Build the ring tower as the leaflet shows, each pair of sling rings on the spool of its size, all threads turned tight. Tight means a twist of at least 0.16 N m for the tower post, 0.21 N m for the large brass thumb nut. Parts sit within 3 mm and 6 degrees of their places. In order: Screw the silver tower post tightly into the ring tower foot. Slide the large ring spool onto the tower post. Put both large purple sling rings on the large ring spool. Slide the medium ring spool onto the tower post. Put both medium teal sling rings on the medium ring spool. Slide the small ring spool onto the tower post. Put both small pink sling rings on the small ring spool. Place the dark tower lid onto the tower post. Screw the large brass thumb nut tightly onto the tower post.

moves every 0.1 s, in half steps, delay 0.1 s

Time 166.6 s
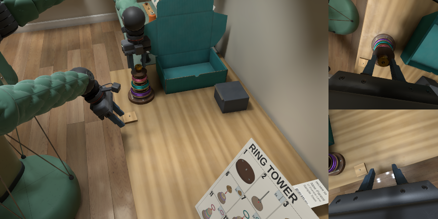C542 R453674431549587507515500401049e392570319 L464664499499600500589501546039e414595615

L497496497500392500500e506490492
L497498499500390500500
L497496499502390499500
L497496499502394499500e507494491
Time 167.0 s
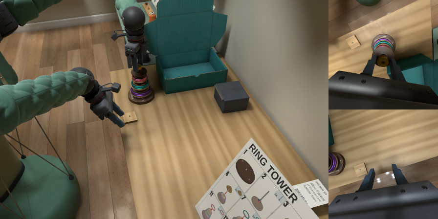C542 R453674431549587507515500401049e393570319 L464664499499600499525501597039e414593614

L497496499500412500500
L499496498500432500500
L497498499500462500500
hold
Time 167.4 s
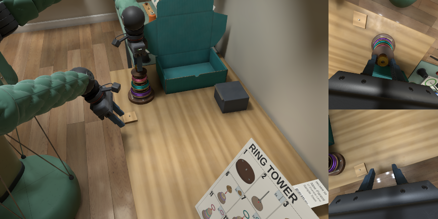C542 R453674431549587507515500401049e393570319 L464664499500600499460501591039e414592614

hold
hold
L497496499500500500480
hold
hold
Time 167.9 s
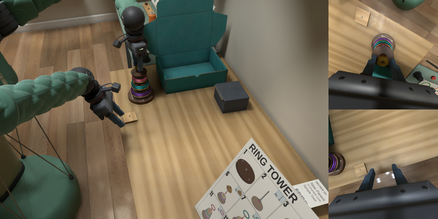C542 R453674431549587507515500401049e393570319 L464664499500600499455501589037e414592614

hold
hold
hold
L497498499500514500500
L497498499502540499500
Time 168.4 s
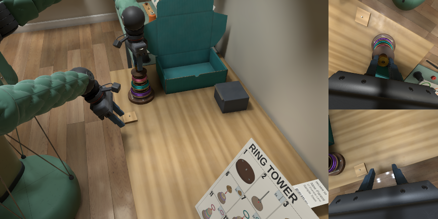C542 R453674431549587507515500401049e393570319 L464664499500600499455501589028e414592614

L497498499500570500500e508502493
L497498499500592500500
L497498499502604499500
L497498499500608500500e509510495
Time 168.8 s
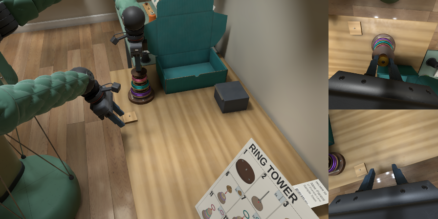C542 R453674431549587507515500401049e393570319 L464664499500600499501501600028e414592614

L497498499500608500500
L497498499500608500500
L497498499500608500500e510512492
L497498499500608500500
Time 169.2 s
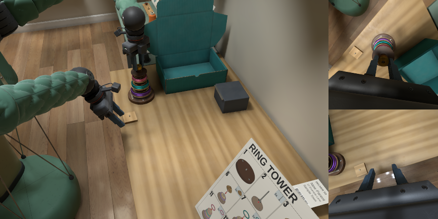C542 R453674431549587507515500401049e393570319 L464664499499600500574501567028e414595614

L497498499500608500500e508506493
L497498499500608500500
L497498499500606500500e507508495
L497498499500610500500
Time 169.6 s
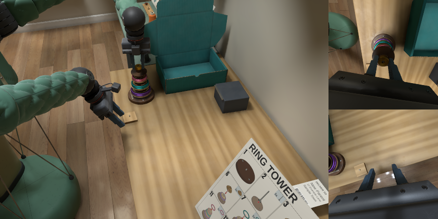C542 R453674431549587507515500401049e393570319 L464664499499600501600501493028e415596614

L497498499500598500500
L497498499500578500500e507506495
L497498499500562500500
L497498499500552500500
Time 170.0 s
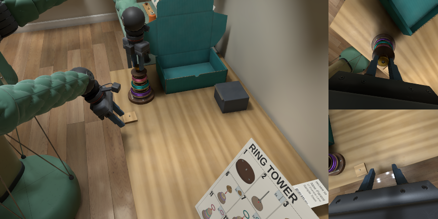C542 R453674431549587507515500401049e393570319 L464664499500600501571501429028e415597614

L497498499500544500500
L497498499500538500500
L497498499500532500500
L497498499500526500500e506500494
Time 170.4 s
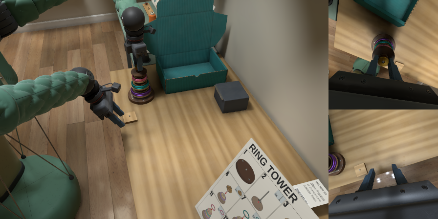C542 R453674431549587507515500401049e393570319 L464664499500600501542501409028e415598615

L497498499500518500500
L497498499500510500500
hold
hold
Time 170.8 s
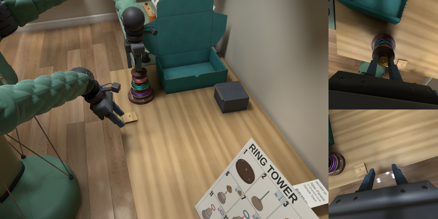C542 R453674431549587507515500401049e393570319 L464664499500600501529501404028e415597615

L497498499500512500500
L497498499500524500500
L497498499500528500500
L497498499500528500500
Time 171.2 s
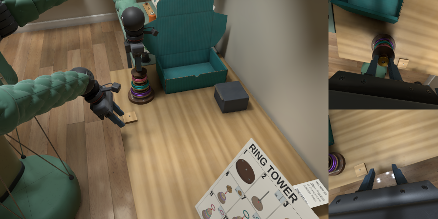C542 R453674431549587507515500401049e393570319 L464664499500600501521501402028e415598615

L497498499500518500500
hold
hold
L497496499500502500540
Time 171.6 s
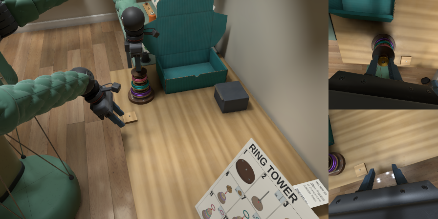C542 R453674431549587507515500401049e393570319 L464664499500600501509501400028e415598615

L497496499500502500540
L497496499500502500540
L497496499500502500531
hold
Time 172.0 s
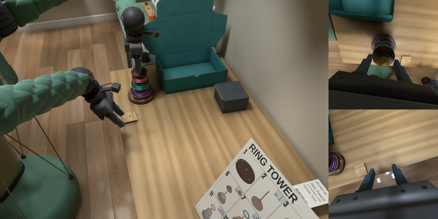C542 R453674431549587507515500401049e393570319 L464664499500600501509500400068e415598615

L497498499
L497494499
L497472499
L494446502e501482496
L482430515e486476509
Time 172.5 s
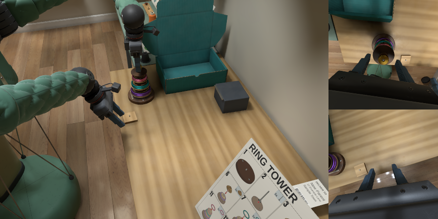C542 R454674431549587507515500401049e393570319 L464660499500600500508500400070e414598615

L467424533e470480523
L450430556e450490543
L435438574
L431448575
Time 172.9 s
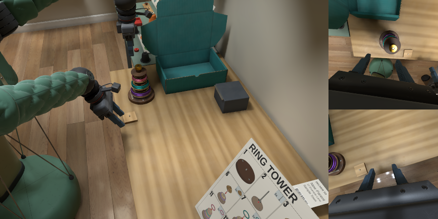C542 R453674431549587507515500401049e393570319 L456646509501600500508500400070e406593622

L436456570
L450464552
L467476533
L484488514
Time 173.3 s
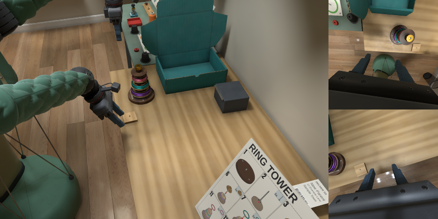C542 R453674431549587507515500401049e392570318 L444637522501600500508500400070e391596634

hold
L497496499
hold
hold
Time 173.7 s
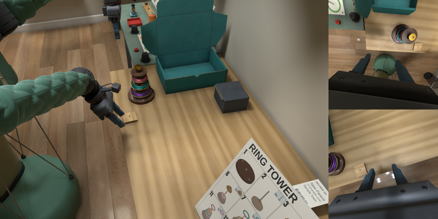C542 R454674431549587507515500401049e393570318 L443637523500600500508500400070e388597636

hold
hold
hold
hold
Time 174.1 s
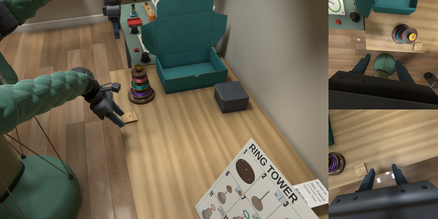C542 R453674431549587507515500401049e393570319 L443637523500600501508500400070e388597636

hold
hold
hold
hold
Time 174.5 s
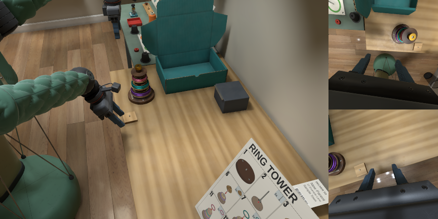C542 R453674431549587507515500401049e393570319 L443637523500600501508500400070e388597636

done
